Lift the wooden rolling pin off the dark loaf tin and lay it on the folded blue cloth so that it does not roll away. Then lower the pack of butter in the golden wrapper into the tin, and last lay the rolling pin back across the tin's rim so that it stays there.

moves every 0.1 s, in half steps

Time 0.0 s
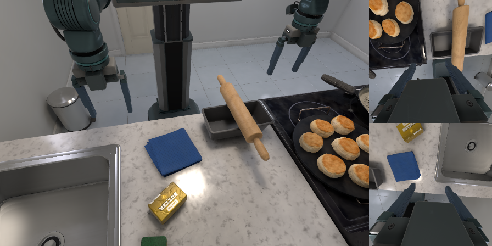C549 R454597338500600500402500479080e453534364 L582597387500600500402500478080e573534411

R500496502 L500496502
R486496514496504499500 L494496499496500501500
R466496531492508499500 L483496494492500499500
R444494548488512498500 L473494492488500500500
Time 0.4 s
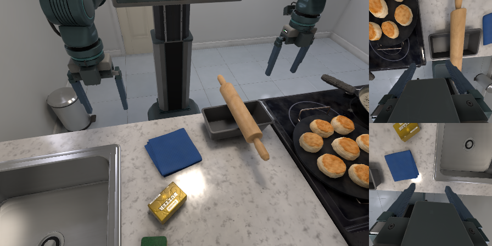C549 R449597342501600496401500484080e449534369 L580597385501600496402500479080e571534412

R427494559484516498500 L468494488484500500500
R422492565482518499500 L466492487482498499500
R422492565482518499500 L466492487482498499500
R422490563484516500500 L464490485482500499500
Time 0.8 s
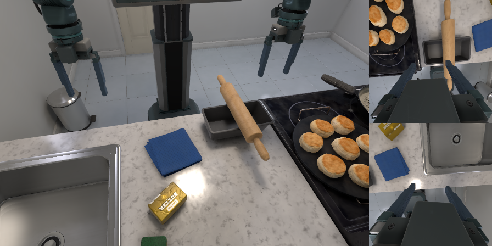C549 R431596356501598482400501497080e435534390 L572596382502598483403498478080e564534417

R420490564482516501500 L464490485482500501500
R420488564482518501500 L466488487482498501500
R420486566482518502500 L466486487482498499500
R420486566482518504500 L466484485482498499500
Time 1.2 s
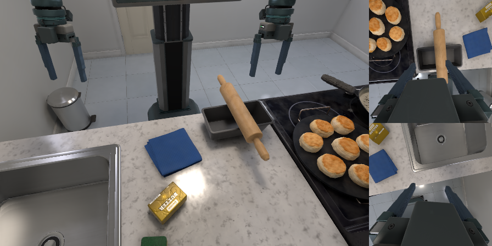C549 R413594370497595469401500510080e423534411 L564594378503595469403495477080e557534422

R420484566482518504500 L466484485482498501500
R420484566482518502500 L466482487482500501500
R420484566484518504500 L466482487482500499500
R428484561484516504500 L468482488484498498500
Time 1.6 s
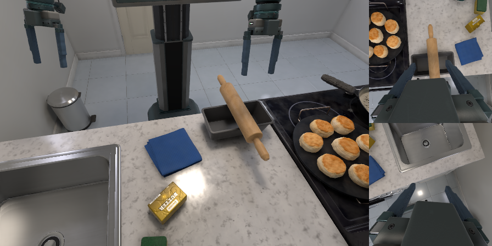C549 R395590384490590458403500524080e413534431 L556590374504590457403493477080e550534426

R438484551486514504500 L474484489486498500500
R453486539491512505500 L479486493488500500500
R467490527492508503500 L487490496492500499500
R482494517496504503500 L494494497
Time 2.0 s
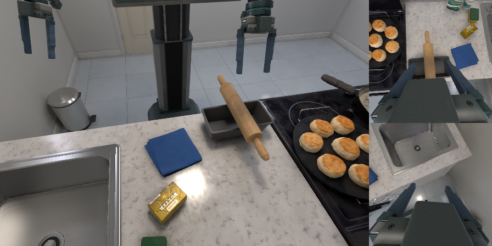C549 R386588391485587452405501531080e408534442 L552588372505587450403492477080e546534429

L498496500498500500500
R500498502
hold
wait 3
R503498504 L503498504
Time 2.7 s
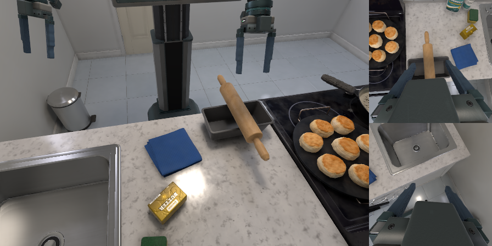C549 R385588391484587453405500531080e408534443 L552588372504586450403492477080e546534429

hold
hold
hold
R500502502 L500502502
R500512502e500516502 L500512502e500516502
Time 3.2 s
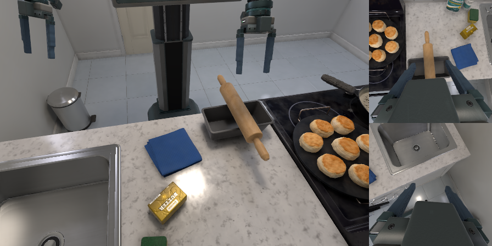C549 R385589391484587453405500531080e408534443 L552589372504586450403492477080e546534429

R500526502e500530502 L500526502e500530502
R500540502e498538498 L500540502e500538498
R500550502e497544494 L500550502e499544494
R500552502e497544494 L500552502e501544494
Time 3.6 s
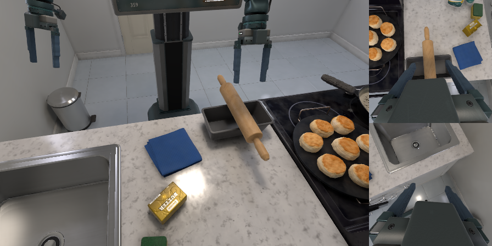C549 R385598391485587454405500531080e408542443 L552598372504587451403492477080e546542429

R500550502e497542496 L500550502e499542496
R502548502e500542498 L501550504e500542498
R502548502e500542500 L501548504e500542500
R500548502e498542498 L500548502e500542498
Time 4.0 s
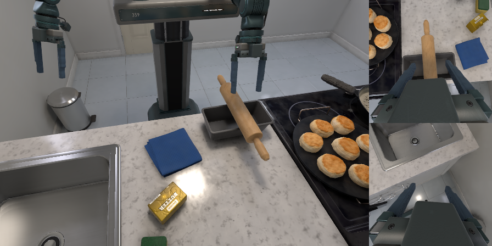C549 R385608391485587454405500531080e408552442 L552608373504587451403492477080e546552429

R500548502e498542500 L502548502e500542498
R500548502e500542500 L502548502e500542498
R500542502e501542504 L500542502e501542504
R500528502e503536508 L500530502e499536508
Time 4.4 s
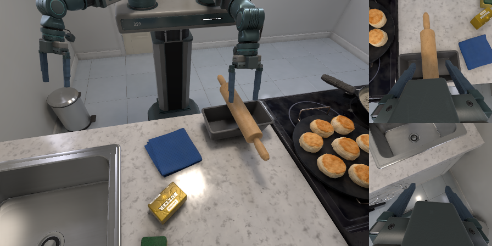C549 R385617391485587453405500531080e408562442 L552617372504587450403492477080e546562429

R501512504e501518506 L500512502e499518504
hold
hold
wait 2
R502500502 L500500502
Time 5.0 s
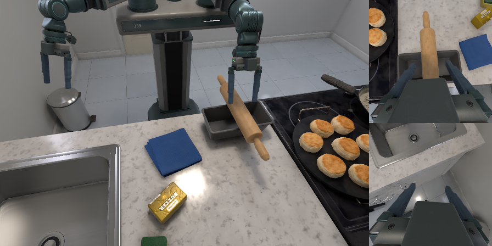C549 R385619392484587452405500531080e408564443 L552618372505586450403492477080e546564430

R502512502e500516500 L500512502e500516500
R500530502e498532498 L500530502e500532500
R500544500e497542496 L500544502e502542498
R500550500e497544494 L500550502e501544494
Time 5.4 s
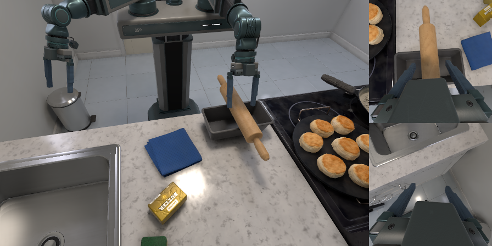C549 R385625392485587453405500531080e408570443 L552625373504586450403492477080e546570429

R500548502e497544496 L502550502e501544496
R500542502e500542502 L502542502e500542500
R500528502e501534506 L500528502e499534506
hold
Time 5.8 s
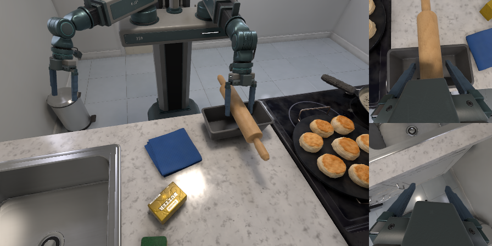C549 R385634391484587453405500531080e408580443 L552634372505586450403492477080e546580429

hold
L500496500
L500498498500498500460
R502498502 L500498498500498500460
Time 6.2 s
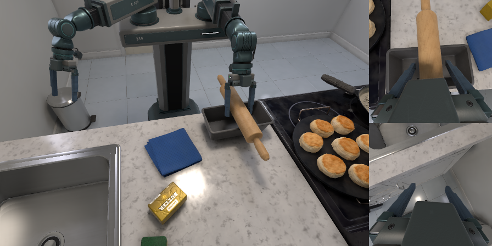C549 R385634391484587452405500531080e408580443 L552634372505586450403492477080e545580429

L500498502498500500460
hold
L500498502
L500498500500500500460
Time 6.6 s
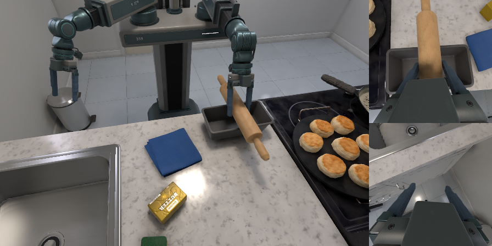C549 R385634392484587453405500531080e408580443 L552634372505586449403492477055e545580429

L500498502500500500460
L500498502500500500490
L500498502500500500490
L500498502500500500490
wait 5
R500494502 L500494502
R500482502e498484502 L500482502e500484500
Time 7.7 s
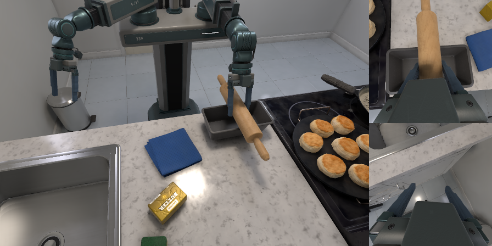C549 R385634391484587453405500531080e408579443 L552633372505586450403492477055e545579429

R500468502e500472500 L500468502e502472500
R500466502e500470500 L500466502e500470500
R500478502e500480500 L501474504e500480500
Re500494502 Le500494502
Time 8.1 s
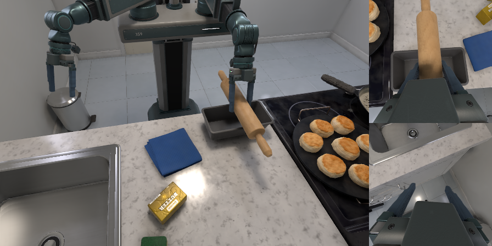C549 R385628391484587453405500531080e408574443 L552628372505586449403492477055e545574429

hold
hold
hold
L474496489500494500500
L446496475500488500500
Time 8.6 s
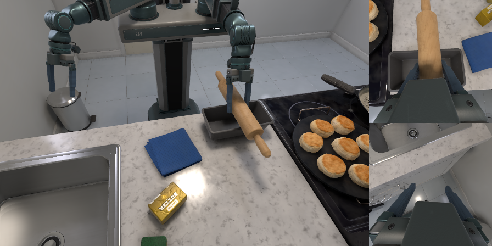C549 R386628391484587453405500531080e408574443 L548628370507586449404492473055e543574428

L424496464500484500500
L412496460500484500500
L407496458500482502500
L407496458500482502500
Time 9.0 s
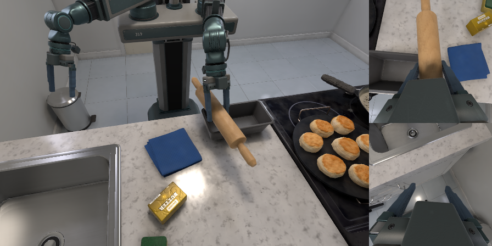C549 R385628391484587453405500531080e408574443 L529628360513586451409492460055e525574418

L407496456500482500500
L407496458500482500500
L407496458498482502500
R501496504 L409496458498482502500
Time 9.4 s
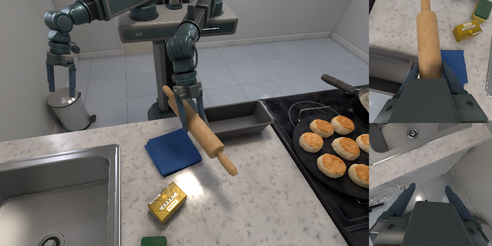C549 R385628391484587453405500531080e408574443 L508628350520586453416491447055e503574406

L420496463500484500500
L433496471500486500500
L453496480500490500500
L470496490500494500500
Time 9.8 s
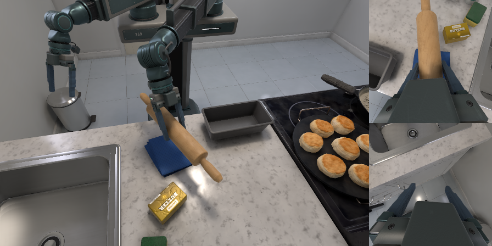C549 R385628391484587453405500531080e408574443 L494628343525586456421492439055e487574396

L488494498
hold
hold
hold
R502498502 L500496502
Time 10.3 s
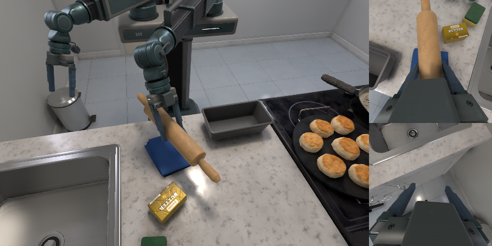C549 R385628391484587453405500531080e408574443 L493628343526586456422492439055e485574395

R502506502e500510500 L500506502e498510500
R503522504e500526502 L501520504e500526500
R501538504e498538498 L503536504e502538498
R500548502e497544494 L503548504e501544496
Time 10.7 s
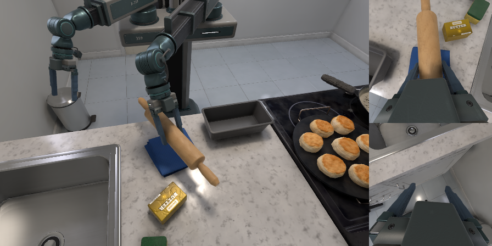C549 R385635391485587453405500531080e408579443 L493634343525586456422492439055e485579395

R502552502e497544494 L500550502e501544494
R503550504e497542496 L500548502e499542496
R501546504e498542500 L501544504e500542500
R500536502e501542506 L503534506e497542506
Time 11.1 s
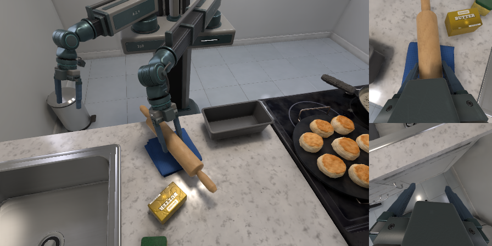C549 R385645391485587454405500531080e408589442 L493645342525587457422492438055e485589394

R502520502e503528506 L501518504e499528504
hold
hold
hold
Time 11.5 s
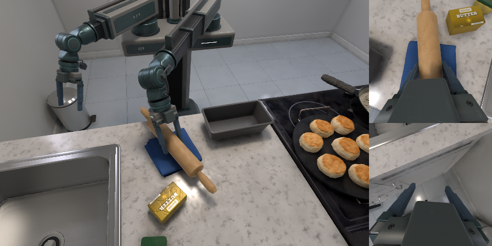C549 R385647391484587453405500531080e408592443 L493646343526586456422492438055e485592395

hold
L500500502500500502525
hold
hold
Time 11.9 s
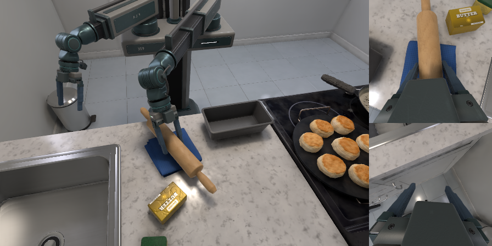C549 R385647391484587452405500531080e408592443 L493646343526586456422491438065e485592395

hold
hold
hold
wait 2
R500494502 L502494502
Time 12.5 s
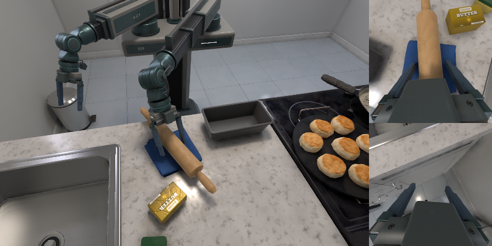C549 R385647391484587452405500531080e408592443 L493647343525586456422491438080e485592395

R500484502e500486500 L502484502e500486498
R502468502e500470502 L502468502e500470498
R503452504e501460504 L501454504e498460502
R503444504e503456508 L501444504e497456505
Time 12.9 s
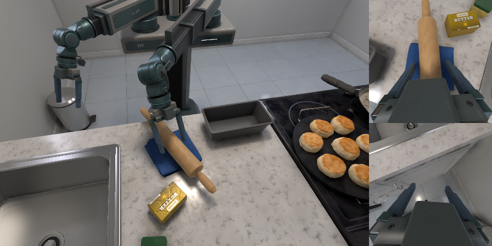C549 R385641391484586452405500531080e408587443 L493641343525586456422491438080e485587395

R500442502e501456506 L500442502e497456505
R500446502e500458502 L502448502e498458500
R502458502e497458494 L502458502e501458494
R502474502e497474494 L502476502e501474494
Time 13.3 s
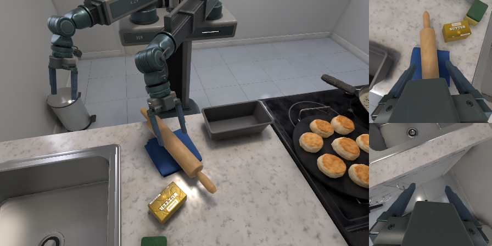C549 R385631392484586452405500531080e408577443 L493631343526586455422491438080e485577395

hold
hold
L501498490500510500500
L499498478502520500500
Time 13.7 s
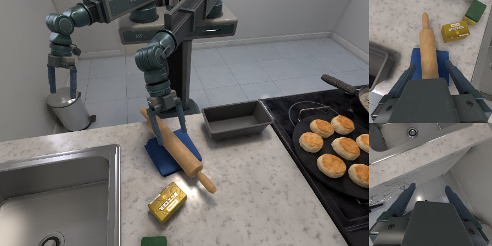C549 R385631391484587452405500531080e408576443 L493630342524586455420492441080e486576394

L498498470502528500500
L497498464502532498500
L497496462502534498500
L497498462500534500500
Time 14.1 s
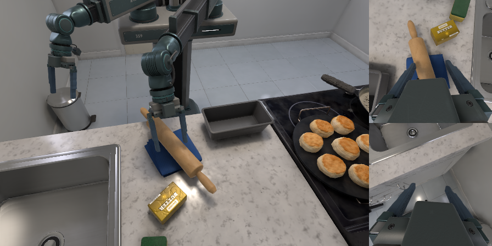C549 R385630391484587453405500531080e408576443 L492630333514587452408494461080e490576388

L499498464500534500500
L497498464500536498500
L497498462500536498500
L497498462500534498500
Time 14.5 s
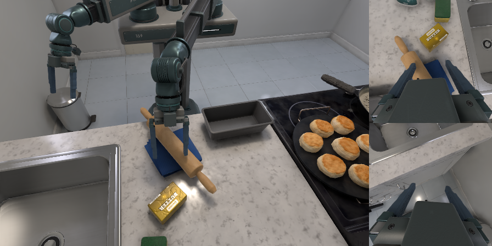C549 R385630391484587453405500531080e408576443 L492631325502587451401495487080e496576381

L497498464500534498500
L497498464500536498500
L497498464500536498500
L497498466500534498500
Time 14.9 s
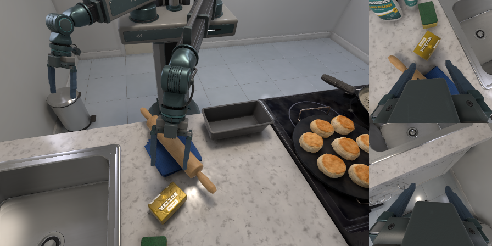C549 R385630391484587453405500531080e408576443 L491631317492587452401497511080e501576371

L497498466500534498500
L495498466500536500500
L497498466500536500500
L499498466500534498500
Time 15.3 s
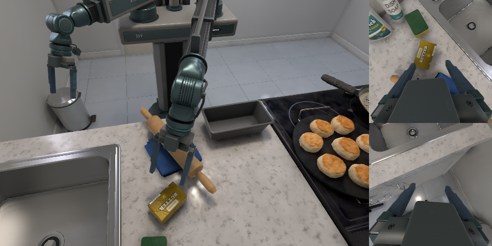C549 R385630391484587453405500531080e408576443 L490631308479588457408498540080e506576360

L497498464500534498500
L497498466498534498500
L498498472498530498500
L499498478498526498500
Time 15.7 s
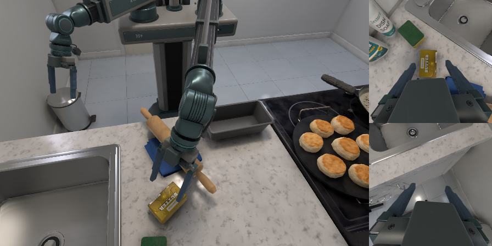C549 R385630391484587453405500531080e408576443 L489631300471588463421500562080e510576349

L500498484500518500500
L501496490500512500500
hold
hold
